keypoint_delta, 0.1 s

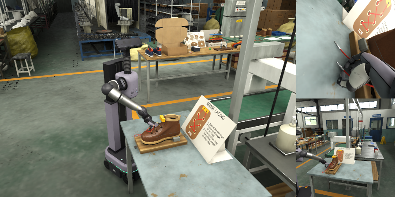R 45 971 1372, -2 100 -7, 95 0 -32, 6, tips 14 26 90, 15 53 91, 6 37 62, -8 34 55. Base. Camera 968, 0 44 90, 100 1 0

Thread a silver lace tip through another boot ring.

R500500500506500498494501502t500505500i500496501m500500500r500500500 B500500500
